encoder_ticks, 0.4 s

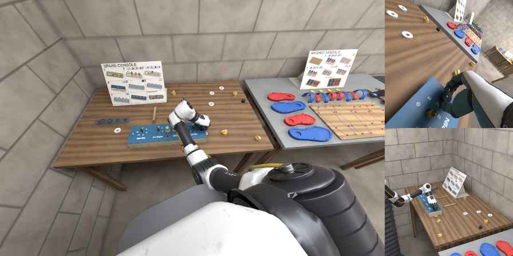R joints 26 -5 72 -42 -103 95, 479 -294 70, 0 1 -100, -18 -98 -1, 21, tips 14 28 124, 24 65 125, 6 63 125, -10 42 56, -22 41 52. Torso joints 428. Base. Head -25 52. Camera 60 -34 704, 55 -26 -79, -42 -91 0
2346,1987,2866,1573,872,3128,21,14,28,124,24,65,125,6,63,125,-10,42,56,-22,41,52,428,0,0,2048,1763,2641

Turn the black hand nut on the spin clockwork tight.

2403,1993,2779,1597,803,3271,6,19,48,118,23,55,123,6,55,122,-11,43,56,-21,41,51,428,0,0,2048,1764,2640
